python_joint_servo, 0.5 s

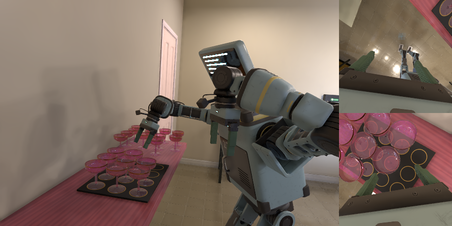R joints 112 44 -83 111 77 -80 49, 528 -159 142, 42 15 -89, 34 -94 0, 101. L joints 157 67 -102 121 -57 107 -122, 325 318 272, 0 0 -100, 0 -100 0, 110. Torso joints 469. Base. Camera 641 947 465, -22 -96 -14, -98 21 6
right.servo_j([1.963, 0.768, -1.449, 1.945, 1.337, -1.399, 0.847])
right.gripper.move(0.101)
left.servo_j([2.733, 1.170, -1.786, 2.117, -0.988, 1.876, -2.137])
left.gripper.move(0.110)
torso.move(0.469)
base.move(0.000, 0.000, 0.000)

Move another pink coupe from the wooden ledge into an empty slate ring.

right.servo_j([1.950, 1.149, -1.365, 2.179, 1.452, -1.419, 0.696])
